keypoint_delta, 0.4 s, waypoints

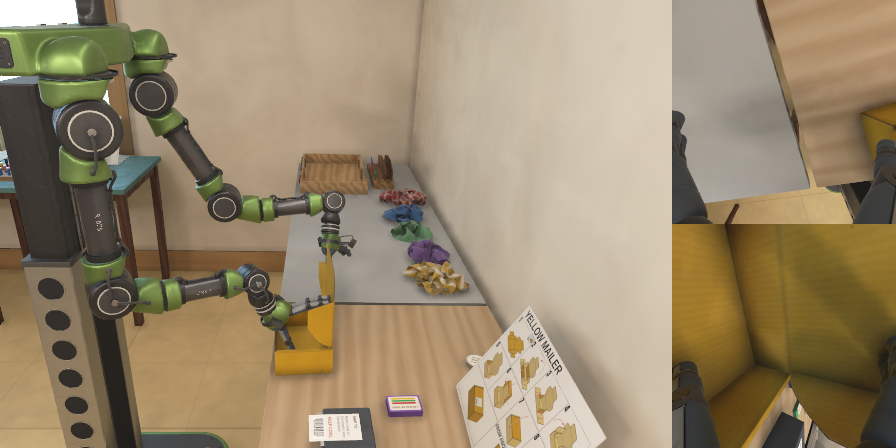R -39 822 1183, 88 47 9, 46 -88 5, 126, tips 0 -99 131, 12 102 129, -12 100 130. L 24 799 1483, 19 98 8, -35 14 -93, 126, tips 0 102 128, 12 -100 130, -12 -103 128. Base. Camera 1739, 1 39 92, 100 -3 0

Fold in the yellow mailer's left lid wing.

R498511499509496502500491499t500489485i500500500m500503498 L436489484545503515504479523t500502498i500497499m500500499 B500500500
